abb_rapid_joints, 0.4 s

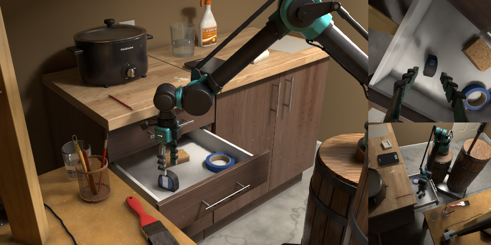R joints -93 50 133 0 90 25, 177 689 698, 0 0 -100, 93 -38 0, 60. Camera -970 494 1441, 89 11 -45, 11 -99 -2
MoveAbsJ [-92.7,49.9,133.4,-0.3,89.7,25.0], vmax, fine, tool0;
g_MoveTo 60.0;

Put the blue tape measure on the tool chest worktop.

MoveAbsJ [-92.5,54.1,137.2,-0.3,89.8,27.5], vmax, fine, tool0;
